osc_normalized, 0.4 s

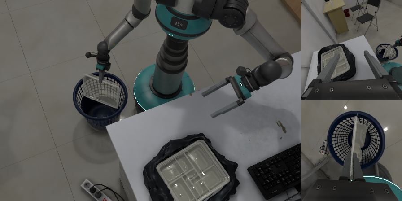R 142 -340 446, 27 0 -96, -96 2 -27, 5. L 369 210 1008, 52 -62 -58, -82 -56 -14, 80. Camera 920 104 1985, -44 -8 -89, -34 94 8

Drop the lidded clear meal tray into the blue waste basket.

[0.006, 0.003, -0.034, -0.004, 0.006, 0.000, 1.00, 0.000, 0.000, 0.000, 0.000, 0.000, 0.000, -1.00]
